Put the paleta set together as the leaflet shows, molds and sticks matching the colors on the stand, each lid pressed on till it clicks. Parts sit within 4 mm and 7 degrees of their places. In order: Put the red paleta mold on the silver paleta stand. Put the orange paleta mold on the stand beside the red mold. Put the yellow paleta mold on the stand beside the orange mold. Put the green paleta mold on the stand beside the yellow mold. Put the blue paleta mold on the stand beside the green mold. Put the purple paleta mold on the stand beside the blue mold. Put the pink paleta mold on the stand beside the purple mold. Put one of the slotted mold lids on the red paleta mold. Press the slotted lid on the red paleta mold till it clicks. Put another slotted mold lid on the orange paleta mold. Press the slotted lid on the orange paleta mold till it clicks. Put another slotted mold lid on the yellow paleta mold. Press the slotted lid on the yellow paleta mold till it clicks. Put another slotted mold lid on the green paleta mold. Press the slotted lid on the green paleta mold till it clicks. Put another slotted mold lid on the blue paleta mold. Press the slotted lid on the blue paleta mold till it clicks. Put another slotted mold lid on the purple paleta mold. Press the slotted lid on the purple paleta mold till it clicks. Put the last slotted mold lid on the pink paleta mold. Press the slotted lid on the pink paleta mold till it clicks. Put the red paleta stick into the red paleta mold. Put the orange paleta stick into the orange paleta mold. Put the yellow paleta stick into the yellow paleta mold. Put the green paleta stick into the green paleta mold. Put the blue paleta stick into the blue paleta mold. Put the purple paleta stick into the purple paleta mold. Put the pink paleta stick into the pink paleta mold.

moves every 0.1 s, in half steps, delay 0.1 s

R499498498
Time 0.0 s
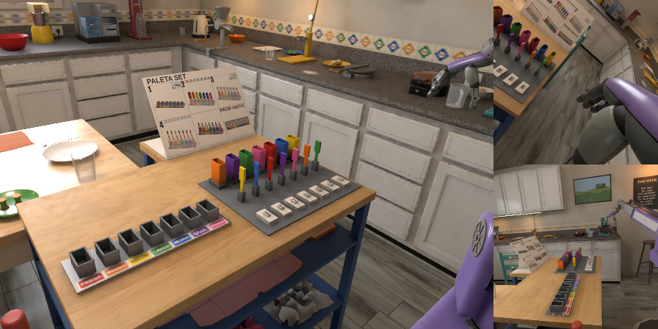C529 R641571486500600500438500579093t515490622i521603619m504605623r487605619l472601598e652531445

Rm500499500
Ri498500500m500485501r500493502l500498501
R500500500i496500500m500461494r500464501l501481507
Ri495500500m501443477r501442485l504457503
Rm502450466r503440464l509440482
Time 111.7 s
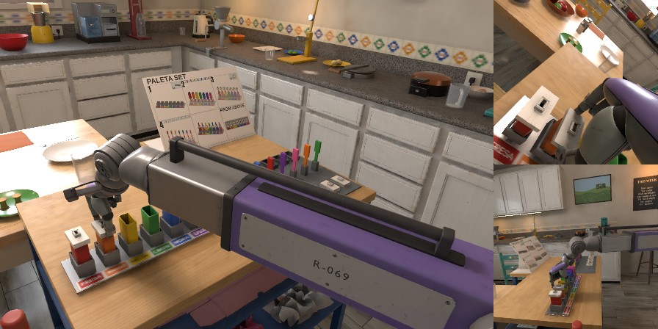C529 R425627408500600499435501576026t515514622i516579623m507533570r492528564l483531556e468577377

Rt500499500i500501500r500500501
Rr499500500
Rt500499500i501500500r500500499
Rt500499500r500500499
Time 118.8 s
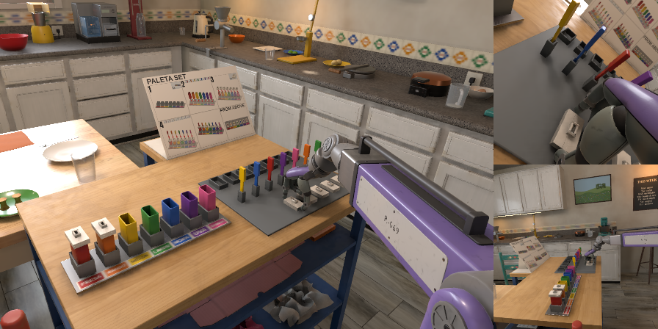C529 R539647469500600500436500577033t515511622i515583623m506536587r491531579l482532570e563594426

Rt500501500i500499500
R502500499t500502500
Rt500503500
Rt500505500i500504500
Ri501500500r500500499
Rt501512498i501491500m501499497r500499497l501500498
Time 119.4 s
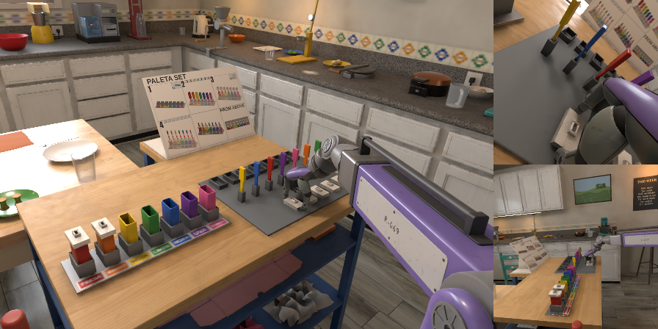C529 R540647469500600500436500577031t515513622i515582623m506536587r491531579l482532570e563594426

Rt501520496i501481499m501498496r500499496l502499496
Rt501521496i501480499m501498496r500499496
Rt501521496i501479498m500498496r500499496l502499496
R499496498m500498496r500499496l501499496
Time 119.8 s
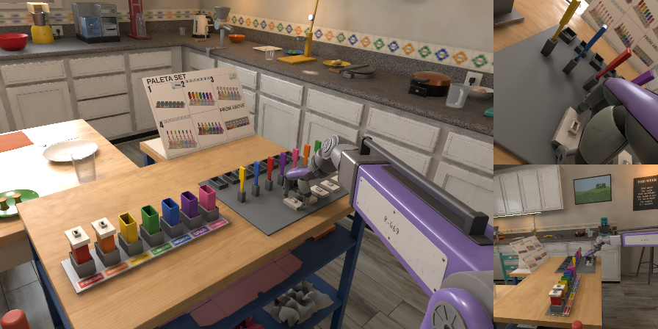C529 R540647469500600500436500577026t515515622i515580623m507534583r491530575l483531566e563594426

R494474494m500498496r500499496l501499496
R484450487t502522495m500499496r500499496l501499496
R461436466m500499496r500499496
R437438448m500499496r500499496l500500498
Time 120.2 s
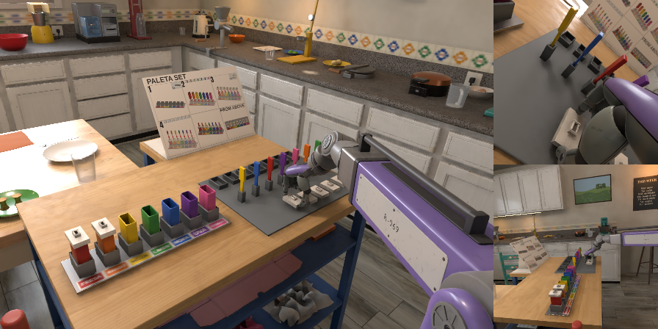C529 R538643468500600500436500577026t515515622i515579623m507532579r492529571l484530561e562591425

R419450434m500499496r500499496l500501498
R414462430
R409470426t501521495m500500497r500500496l500501499
R407474427
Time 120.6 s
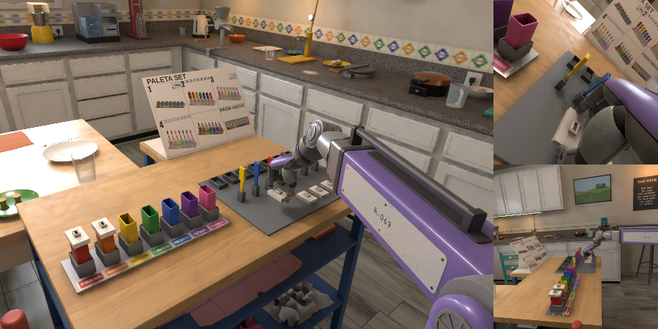C529 R524633457500600500436500577025t515516622i515580623m507531574r492528568l484530558e551583414

R405476428499500503500
R404476434m500501498r500501497l501500500
R400478439
R397478441
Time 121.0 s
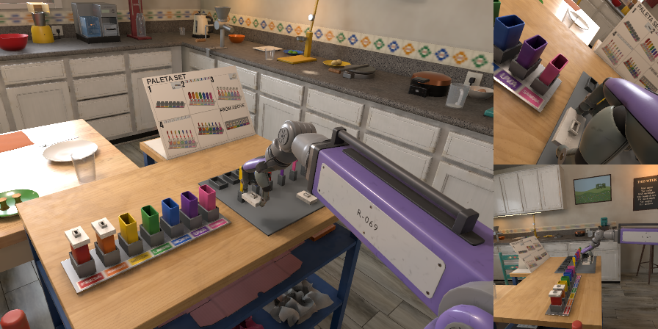C529 R504628442500600500436500577025t515516622i515580623m507532571r492528565l483531557e533578399

R396478444
R397478448
R393476453
R391476457499500503500
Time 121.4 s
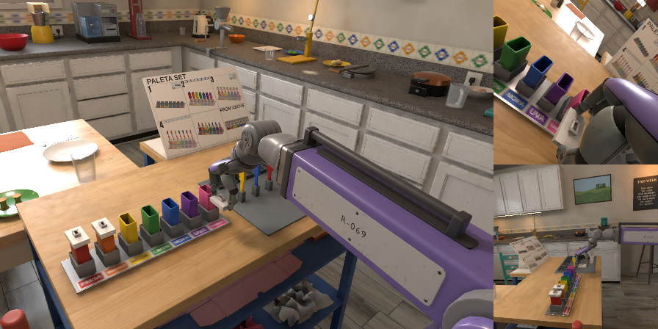C529 R486624433500600500436500577025t515516622i515580623m507532570r492529565l484531557e521576393

R389476462
R390478467
R387480469
R387484469
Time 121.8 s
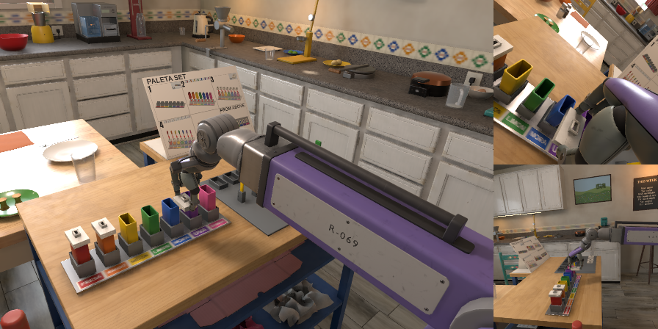C529 R465620425500600500436500577025t515516622i515580623m507532570r492529565l484531557e503572388

R388492471499502503500
R393504472
R418520480
R447532485t500520495i503479498
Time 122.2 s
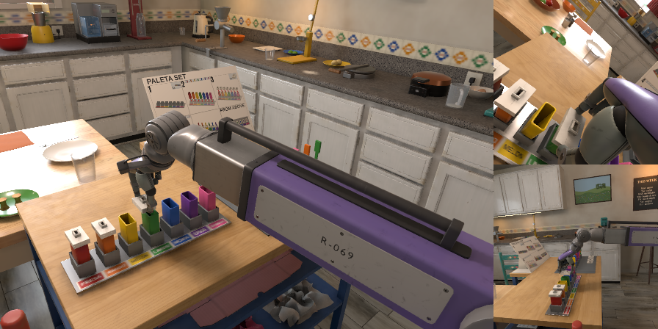C529 R443619419499600500437500578025t515516622i515580623m507532570r492529565l484531557e484571385

R478526493
hold
hold
hold
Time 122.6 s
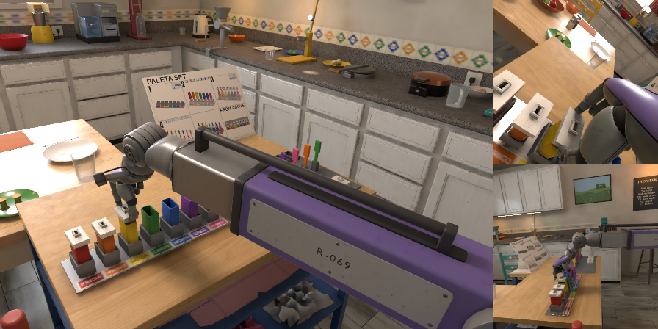C529 R435623417499600500437499578025t513516622i516580623m507532570r492529565l484531557e477575384

hold
Rt503521496
R504498502
hold
R504496502
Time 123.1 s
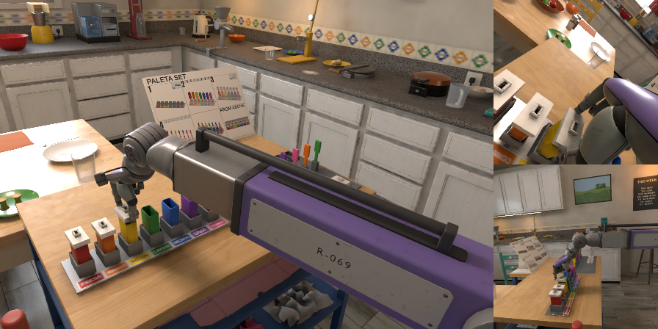C529 R435623417499600500437499578025t514515622i516580623m507532570r492529565l484531557e477575384

hold
hold
hold
R505502497499504498500t504521495i501480498
R506506494498508494500
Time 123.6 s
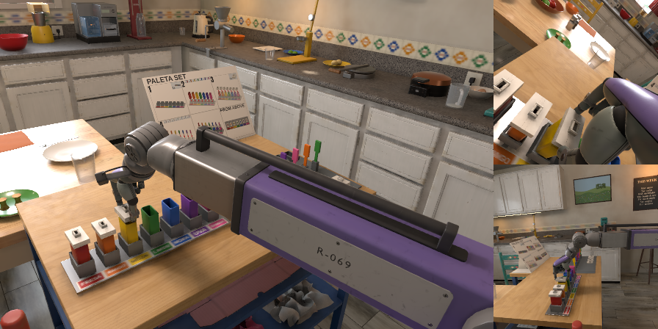C529 R436623417499600500437499578025t514515622i516580623m507532570r492529565l484531557e477575384

R504510495499508496500
R503512498501504497500
R502512499
R502510499
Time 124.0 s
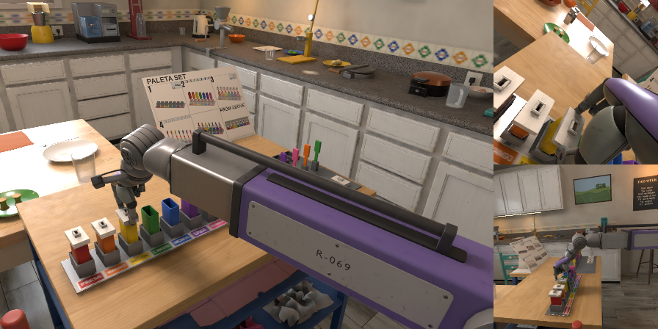C529 R436625417501600499440501580025t516515622i516580623m507532570r492529565l484531557e476576383

hold
R503502501
hold
hold
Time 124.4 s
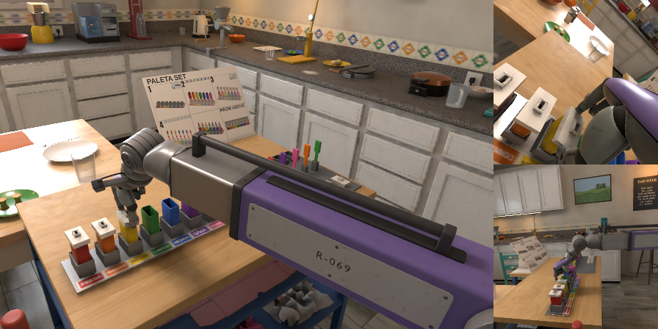C529 R436627417501600500440501580025t515516622i516580623m507532570r492529565l484531557e476577383

hold
R503484501
R503470501
R503472501
hold
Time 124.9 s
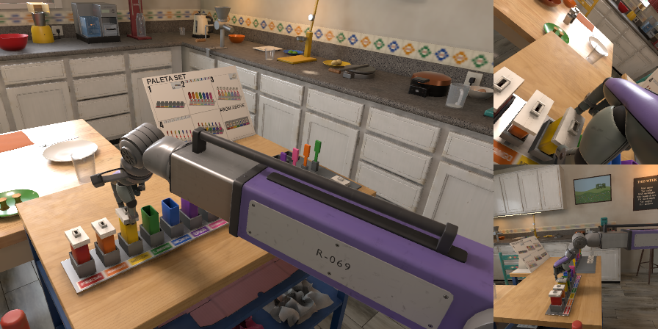C529 R436623417501600499440501580025t516516622i516580623m507532570r492529565l484531557e476574383

hold
hold
R502500499501496497500
R502502499502494496500
R501504497504492495500
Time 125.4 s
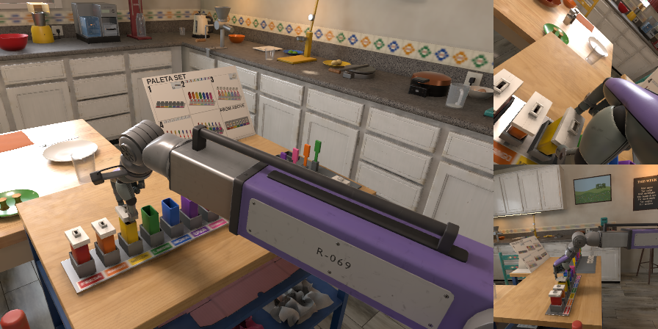C529 R436623417502600500439502579025t516516622i516580623m507532570r492529565l484531557e476574383

R501506497504492495500
R501508497
R502512499502498499500
R503512501
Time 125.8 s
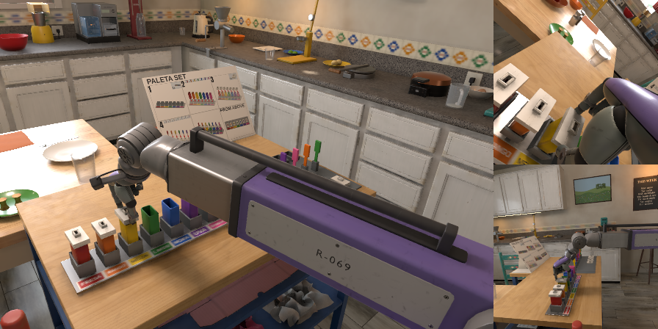C529 R436624416505600502436502577025t516516622i516580623m507532570r492529565l484531557e475575383

R503510501
hold
hold
R503498501
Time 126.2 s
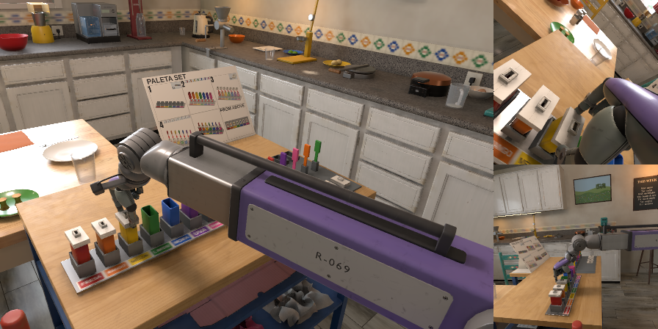C529 R436627416505600502436502577025t516516622i516580623m507532570r492529565l484531557e475577382

hold
hold
Rt500511499i500490500r500500499
Rt499500500i500501500r500500499l500500499
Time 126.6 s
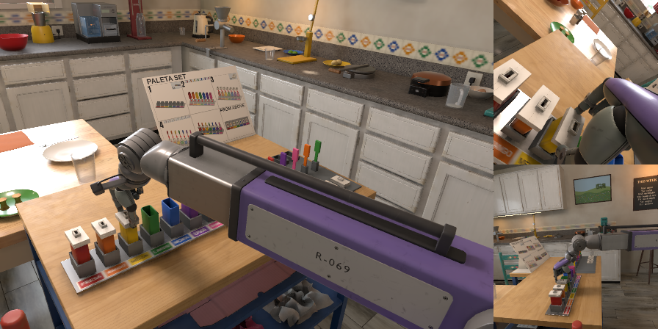C529 R436627416505600502436502577026t516516622i516581623m507532570r492528565l484531557e475577382

Rt500499500r499500500l499500500
Rr499500500l500500501
Rt500499500i501500500r500501500l500500501
Rt500499500r501500500l501500500
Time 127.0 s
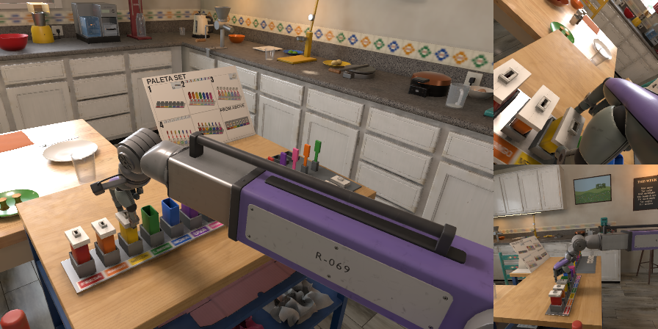C529 R436627416505600502436502577028t516514622i516582623m507532570r492529565l483531556e475577382

Rt500495500i500504500
hold
Rm500500504r499500502l500500502
Rm500502509r499501505l499500509
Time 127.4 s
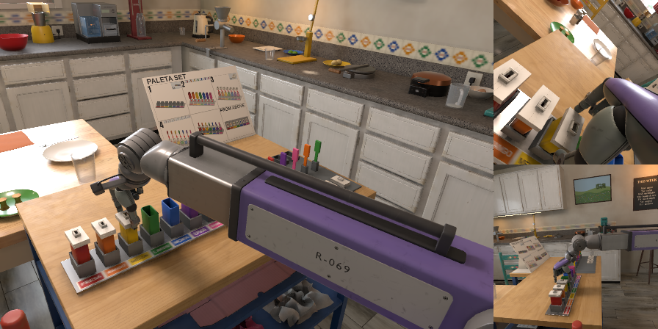C529 R436627416505600502436502577035t516509622i516586623m507532570r493528565l483531556e475577382

R503488501i499500500m500502509r499501505l499500507
R503472501t499500500m499503509l499501509
R501462504m499502508r500501503l500501506
R493462512499500503500m500502506r500501503l500501506
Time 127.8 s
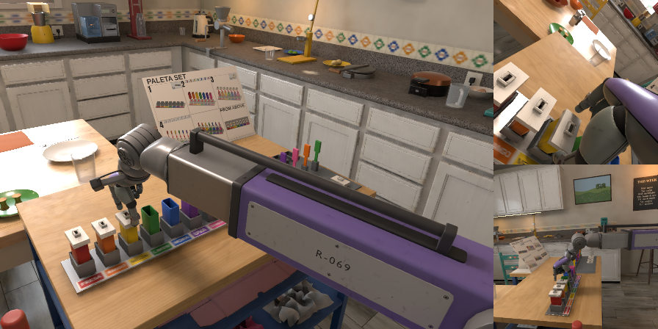C529 R436624417505600502436501577037t515509622i515586623m506534582r492530572l482531565e475575383

R485472521498500504500r500501503
R478484531497500507500r500501503
R476498533r500501503l500501502
R479508530499500506500
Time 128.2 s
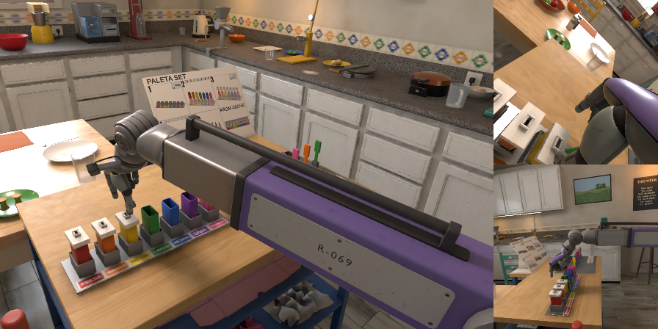C529 R431619422502600501436501577037t515509622i515586623m507536586r492531577l482532569e472571388

R485516521
R495520510
R499520503
R504518499
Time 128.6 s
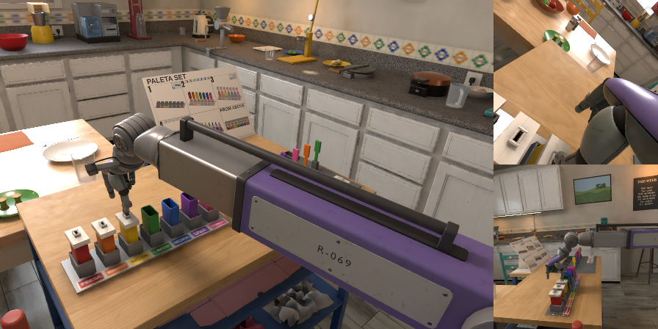C529 R429622424501600500436500577037t514509622i515586623m507536586r492532578l481532570e470574391

R503522501
Rt502499501
hold
hold
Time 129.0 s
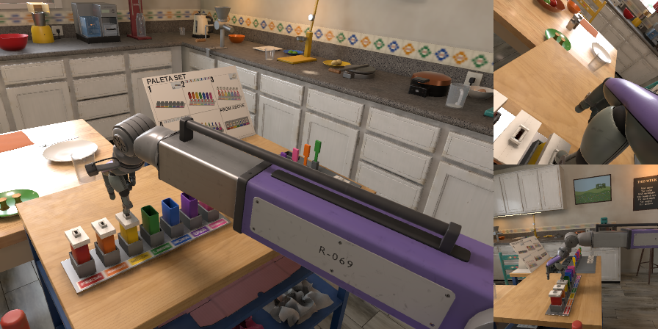C529 R429623424502600499436502577036t514510621i515586623m507536586r492532578l481532570e469574391

R501490502502500503500
R509466503t502498502
R543454510
R582460516t500498500i500502500
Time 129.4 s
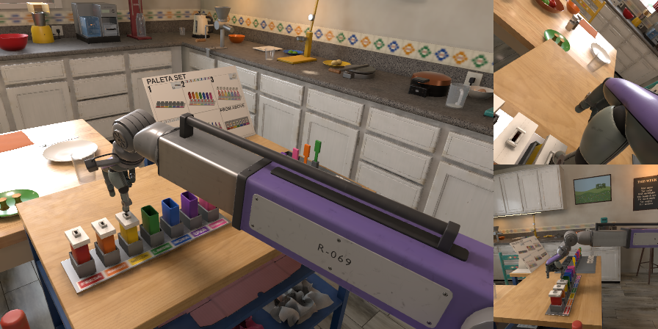C529 R430619425501600499436501577038t516508623i515586623m507536586r492532578l481532570e470572391

R612482522t499498499i500503499
R622496526
R626506528
R626510528
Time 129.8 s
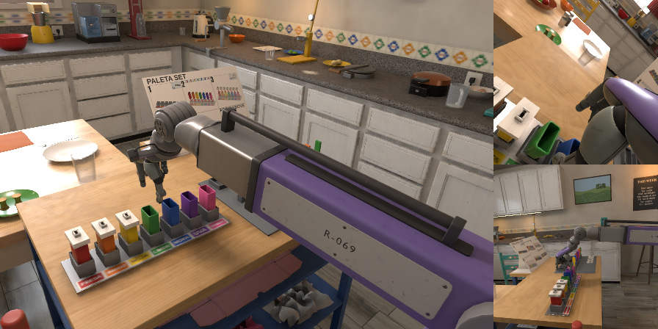C529 R450617429500600500436500577041t515506622i515589622m507536586r492532578l481532570e487569393

R622512530
R623514532
R621514536
R622514540
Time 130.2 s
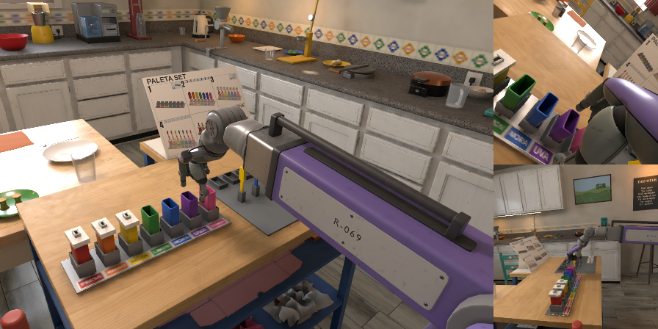C529 R474619435500600500436500577041t515506622i515589622m507536586r492532578l481532570e508571396

R619514544
R618516545
R615516549
R614516554
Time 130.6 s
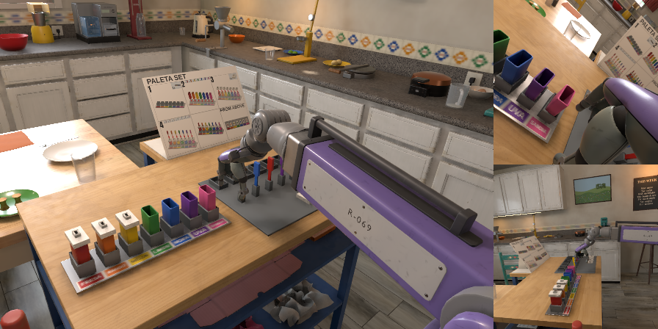C529 R496622443500600500436500577041t515506622i515589622m507536586r492532578l481532570e527574402

R610514559
R610514562
R606514564
R606516567
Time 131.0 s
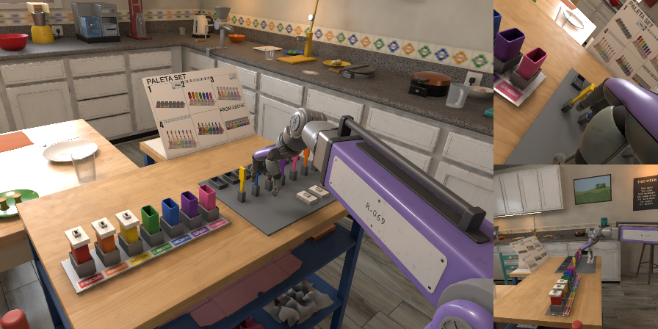C529 R520626457500600500436500577041t515506622i515589622m507536586r492532578l481532570e548577414

R605518570
R604522568
R601532568
R596540564
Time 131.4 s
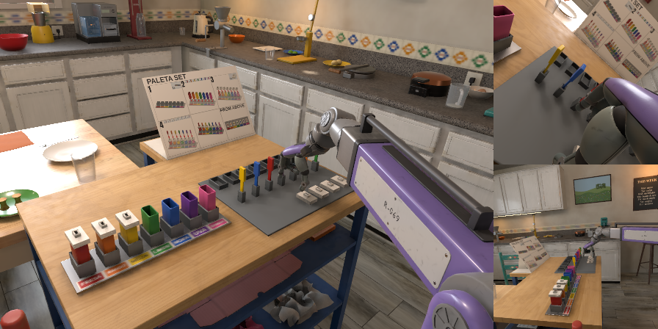C529 R540630470500600500436500577041t515506622i515589622m507536586r492532578l481532570e564581426

R572546548
R549546530
R522532512
R509514503
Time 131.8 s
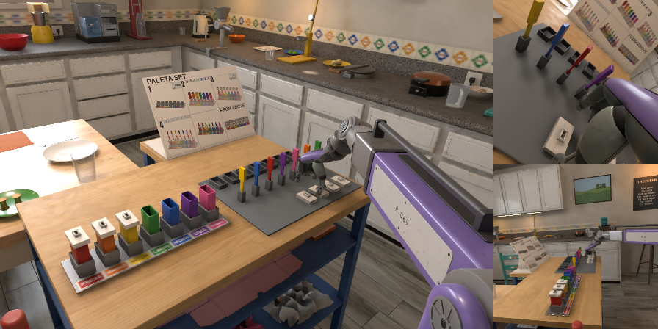C529 R550638477500600500436500577041t515506622i515589622m507536586r492532578l481532570e572586433

hold
hold
R499498498500498500500
hold
R500498500
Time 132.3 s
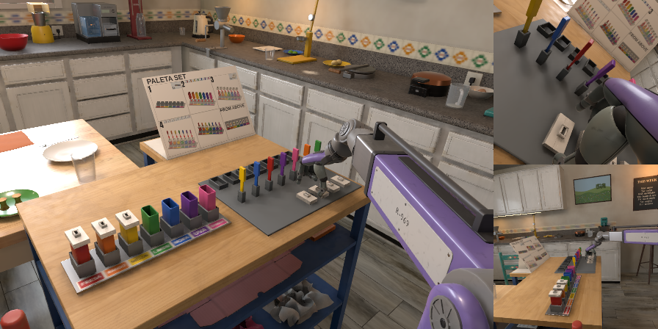C529 R551639477500600500436500577041t515506622i515589622m507536586r492532578l481532570e573588433

hold
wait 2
R496500498
hold
hold
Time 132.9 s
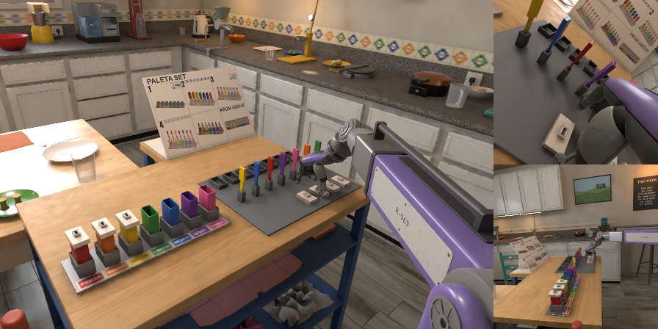C529 R550639477500600500435500576041t515506622i515589622m507536586r492532578l481532570e572588433

hold
R501514502500502500500
R501532504t500501500i500498500
R501540504t500505500i500495501
R499538503
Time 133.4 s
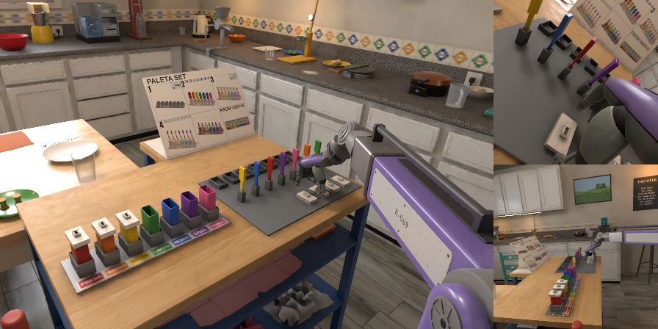C529 R550643478500600500436500577040t515506622i515588622m507536586r492532578l481532570e572592434

R500522500t500503500i500494500
Ri500494500
R501500497i500494500
Rt500501500i500493500
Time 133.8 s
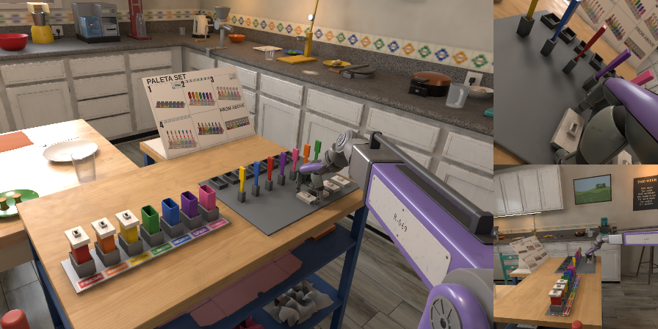C529 R550647478500600500436500577033t515511622i515581623m507536586r492532578l481532570e572594434

Rt500503500
Ri500495500l501500500
Rt501512499i501487499m500499497r500499496l501500497
Rt502520496i502479497m500498496l502499496
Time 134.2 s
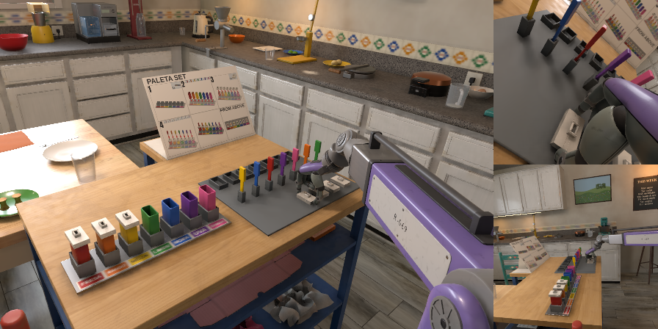C529 R550647478500600500436500577030t515511622i515578623m507536586r492532578l482532570e572594434

Rt502521496i503478497m500498496r500499496
Rt502523495i503476496m500498496r500499496l502500496
Rm500498496r500499496l501499496
R495488496m500499496r500499496l501499496
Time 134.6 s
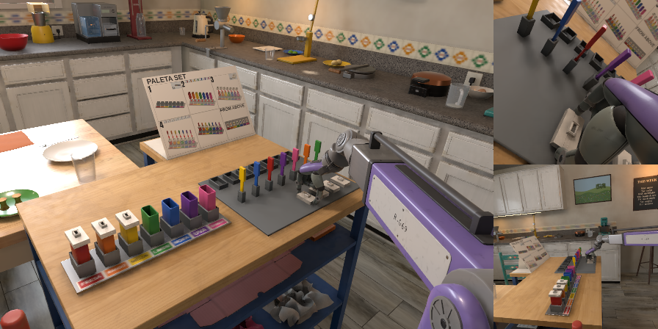C529 R550647478500600500436500577027t515513622i516577623m507533581r492530573l483531565e572594434

R486466490m500499496r500499496l501499496
R465450472i502475496m500499496r500499496l501500496
R441448453t501522495m500499496r500499496
R420456435m500499496r500499496l500500498
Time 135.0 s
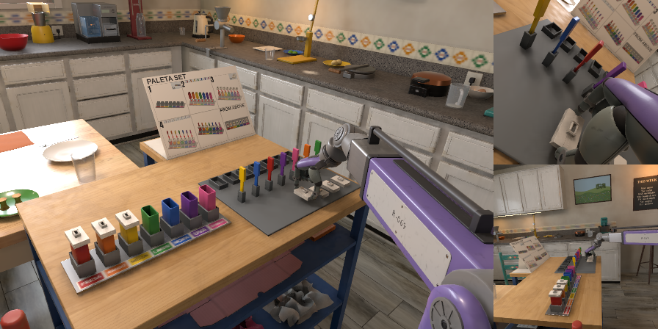C529 R546641475500600500436500577026t515513622i516578623m507532576r492529568l484530559e570590432

R412464428m500500497r500500496l500501498
R410470428498500501500
R408472429m500501498r499500497
R407472431
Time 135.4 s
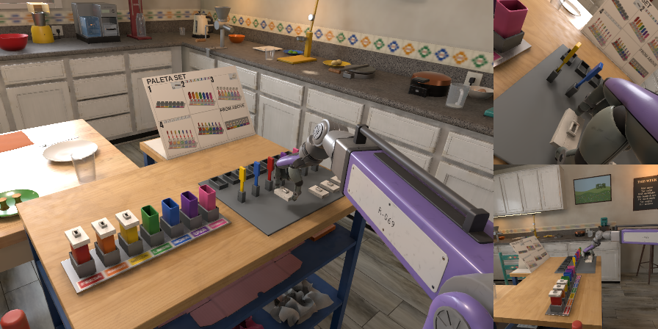C529 R527633460500600500436500577026t515513622i515578623m507532572r492529565l483531557e553583416

R406474433
R404474436
R401474440499500503500
R399474444
